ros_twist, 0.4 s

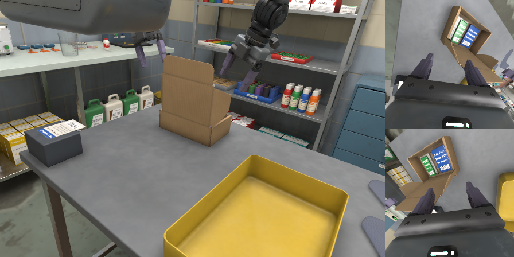R 391 -160 249, 1 36 -93, -23 -91 -35, 76. L 391 158 249, 1 -36 -93, 22 -91 35, 76. Base. Camera -334 -442 451, 78 44 -45, 53 -85 7

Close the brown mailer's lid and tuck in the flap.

right_twist: {linear: {x: -0.054, y: -0.065, z: -0.046}, angular: {x: 1.17, y: -0.78, z: 0.59}}
right_gripper: {position: 0.076}
left_twist: {linear: {x: -0.052, y: 0.064, z: -0.046}, angular: {x: -1.16, y: -0.78, z: -0.59}}
left_gripper: {position: 0.076}
cmd_vel: {linear: {x: 0.000, y: 0.000}, angular: {z: 0.000}}
